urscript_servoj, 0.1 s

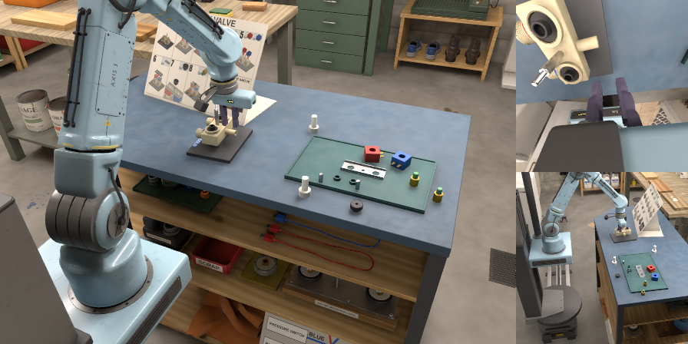R joints -9 27 -16 109 -4 53 -31, 524 -26 107, -1 0 -100, 8 -100 0, 19. Torso joints 462. Base. Camera -338 -541 675, 72 36 -59, 43 -90 -3
servoj([-0.1614, 0.4641, -0.2836, 1.9104, -0.0768, 0.9325, -0.5352])
rq_move(188)
set_torso([0.462])
set_base([0.000, 0.000, 0.0000])

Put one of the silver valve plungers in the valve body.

servoj([-0.0516, 0.4695, -0.2831, 1.9167, -0.0709, 0.9180, -0.6422])
